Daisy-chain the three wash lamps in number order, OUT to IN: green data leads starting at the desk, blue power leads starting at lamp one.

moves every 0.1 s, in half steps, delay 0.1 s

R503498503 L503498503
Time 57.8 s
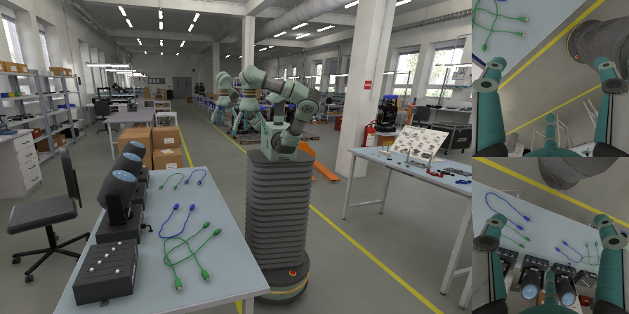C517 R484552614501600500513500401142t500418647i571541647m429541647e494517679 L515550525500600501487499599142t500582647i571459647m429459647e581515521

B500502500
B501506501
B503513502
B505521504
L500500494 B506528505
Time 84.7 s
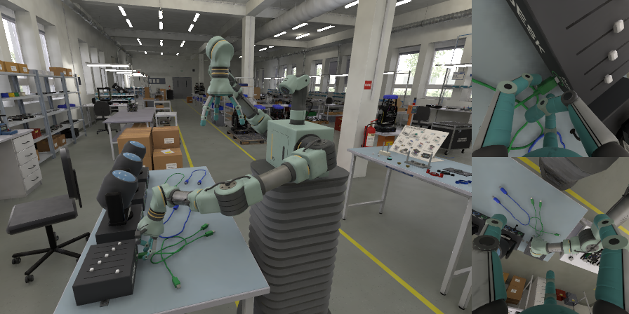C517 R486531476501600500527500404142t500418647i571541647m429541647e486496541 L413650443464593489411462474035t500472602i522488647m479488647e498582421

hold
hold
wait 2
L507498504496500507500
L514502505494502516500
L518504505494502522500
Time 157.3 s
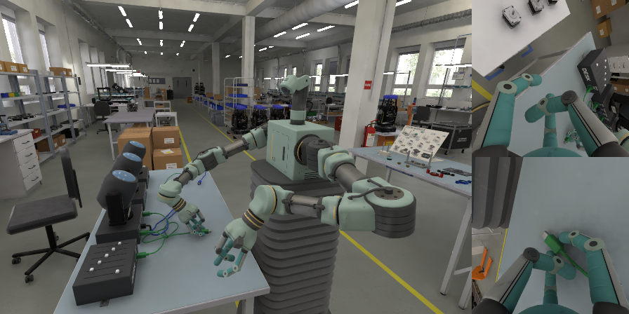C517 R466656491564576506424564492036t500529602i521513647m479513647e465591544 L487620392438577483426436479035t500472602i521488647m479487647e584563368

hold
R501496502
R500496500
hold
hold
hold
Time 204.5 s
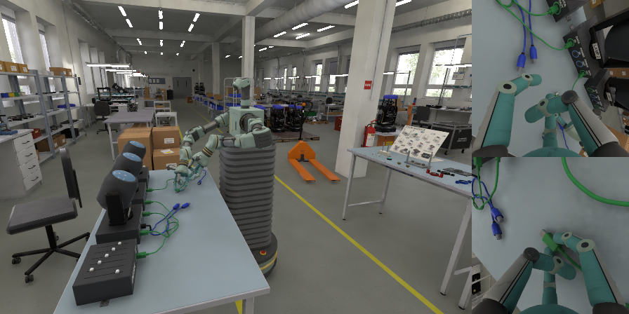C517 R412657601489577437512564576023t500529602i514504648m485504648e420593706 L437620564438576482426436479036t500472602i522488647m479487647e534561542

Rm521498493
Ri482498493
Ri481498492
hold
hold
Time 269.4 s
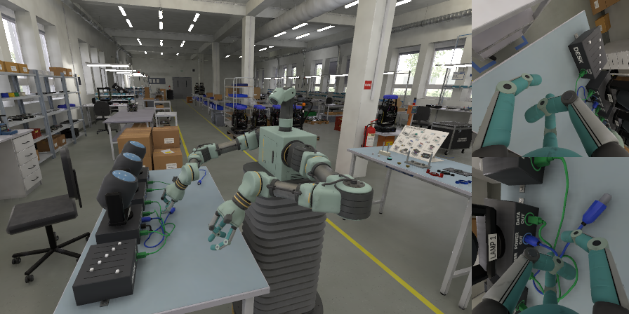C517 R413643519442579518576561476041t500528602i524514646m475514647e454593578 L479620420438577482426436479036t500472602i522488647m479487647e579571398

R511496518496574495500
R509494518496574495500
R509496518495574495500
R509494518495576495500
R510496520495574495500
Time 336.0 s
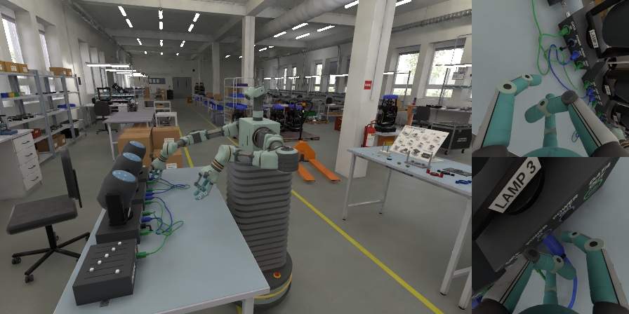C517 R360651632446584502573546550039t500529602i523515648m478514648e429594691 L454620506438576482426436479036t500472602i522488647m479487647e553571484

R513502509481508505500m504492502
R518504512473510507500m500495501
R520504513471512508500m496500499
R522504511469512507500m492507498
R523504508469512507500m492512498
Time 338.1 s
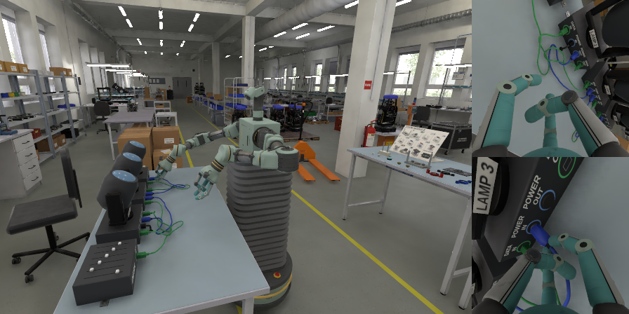C517 R367653634438577483574564521016t500528602i509500642m489501643e435602707 L454620506438576482426436479036t500472602i522488647m479487647e553571484

hold
R494496500
R489496499
R485496498
R483492498
R481492497
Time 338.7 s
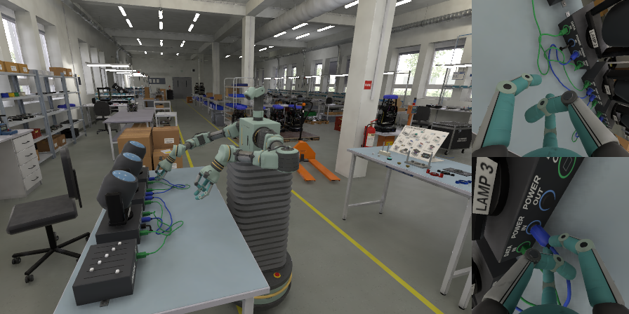C517 R366653634438577483574564521017t500529602i509502642m489503643e434602707 L454620506438576482427435479036t500472602i522488647m479487647e553571484

R476490496
R474490497
R474488497
R472488495
R470488496499502502500
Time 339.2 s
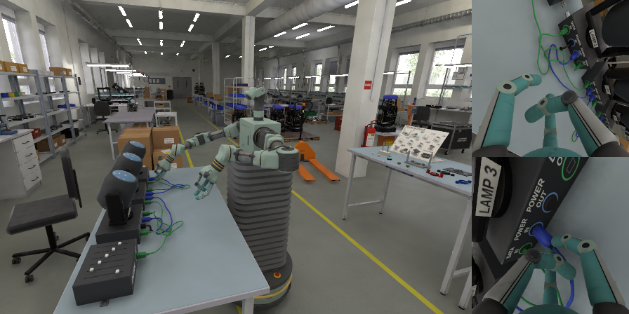C517 R365652634439577483574564521019t500528602i510506643m489507644e434601706 L454620506438576482427435479036t500472602i522488647m479487647e553571484

R467488494
R467488494
hold
hold
R477486498
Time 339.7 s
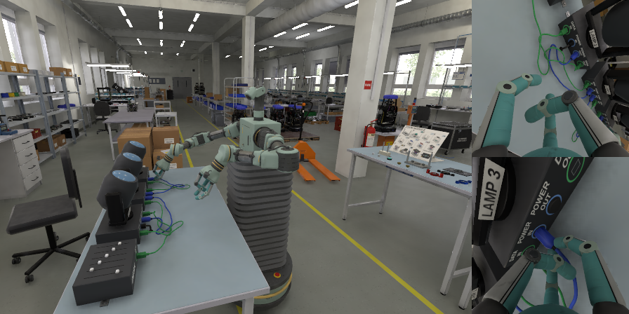C517 R363652633440578483575563521023t500529602i509510643m489511644e433601704 L454620506438576482427436479036t500472602i522488647m479487647e553571484

hold
hold
Ri495496496m507495495
Ri511506498m489506498
hold
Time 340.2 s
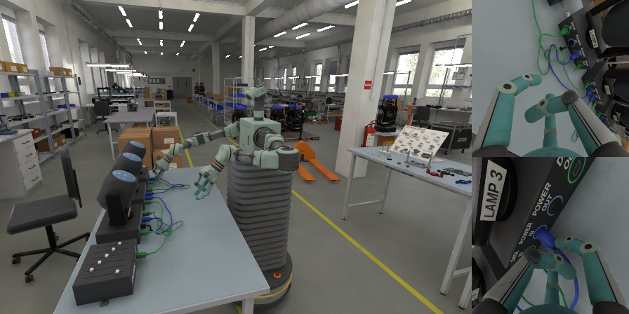C517 R361651633439577483574564521031t500529602i514514642m485517643e433600704 L454620506438576482426436479036t500472602i522488647m479487647e553571484

Ri513502497m487501497
Ri514504497m486501496
Ri508503501m488502499
Ri503501504m497500503
Ri497497505m505497505
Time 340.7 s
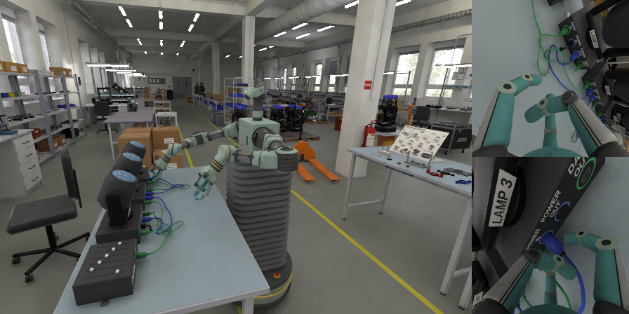C517 R360650633438576483574565520048t500529602i527518643m470518642e433600703 L454620506438576482427435479036t500472602i522488647m479487647e553571484

Ri497497504m507496504
R501500502i498497503m505497503
Rm502498502
hold
hold
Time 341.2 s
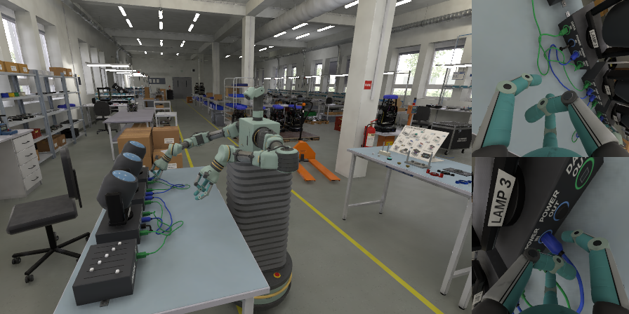C517 R360651633438576483574564520041t500529602i525515647m475514647e433600703 L454620506438577482426436479036t500472602i522488647m479487647e553571484

hold
hold
R514482505
R528466511
R552440529
R571424549
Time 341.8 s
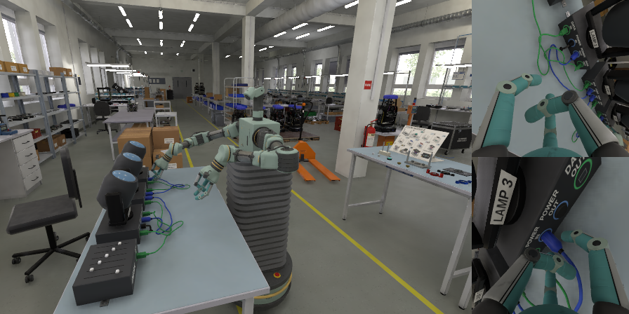C517 R362648634438576483574564520041t500529602i525515647m476514647e433598707 L454620506438577482426436479036t500472602i522488647m479487647e553571484

R583420575
R585428597
R581440615
R579448621500498500500
R578452624
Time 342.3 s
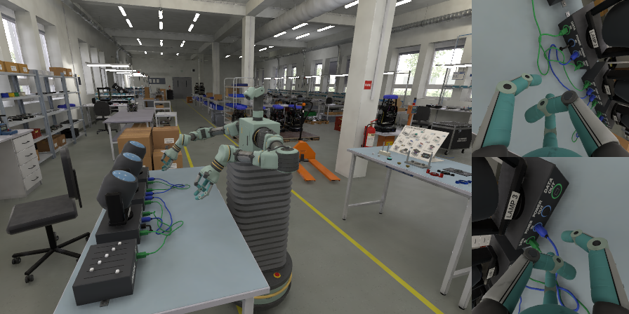C517 R379633652437576483573565520041t500528602i525515647m476514647e441590728 L454620506438576482427436479036t500472602i522488647m479487647e553571484

R578452626
R578452626
R578454624
R572456617
R567460606
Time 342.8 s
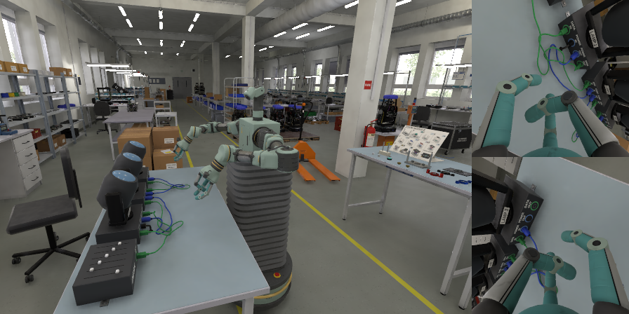C517 R395624677437576482573565521041t500529602i525515647m476514647e461581752 L454620506438576482426436479036t500472602i522488647m479487647e553571484

R552468583
R537476560
R522486533
hold
hold
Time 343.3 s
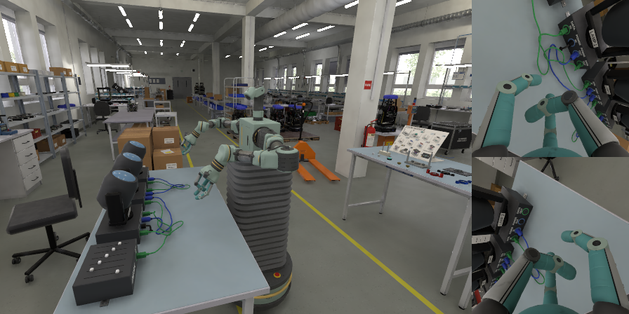C517 R402620689438576482573565521041t500529602i525515647m476514647e473576760 L454620507438576482426436479036t500472602i522488647m479487647e553571484

hold
hold
hold
hold
hold
hold
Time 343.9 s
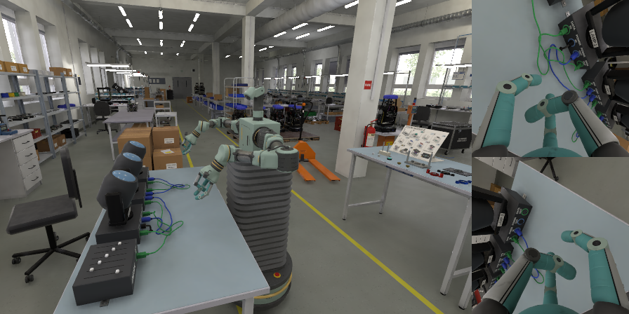C517 R402620689438576482573565521041t500529602i525515647m476514647e474576761 L454620507438576482426436479036t500472602i522488647m479487647e553571484

hold
hold
hold
hold
hold
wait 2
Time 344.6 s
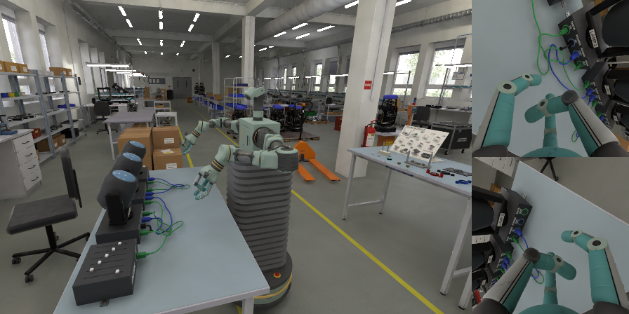C517 R402620689438576482573565521041t500529602i525515647m476514647e474576761 L454620506438576482426436479036t500472602i522488647m479487647e553571484

hold
hold
hold
hold
hold
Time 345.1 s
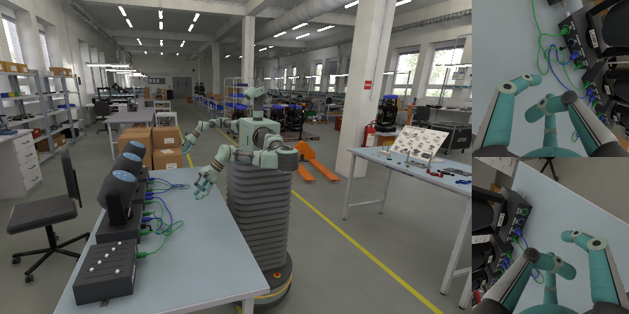C517 R402620689438576482573565521041t500529602i525515647m476514647e474576761 L454620506438576482426436479036t500472602i522488647m479487647e553571484

done
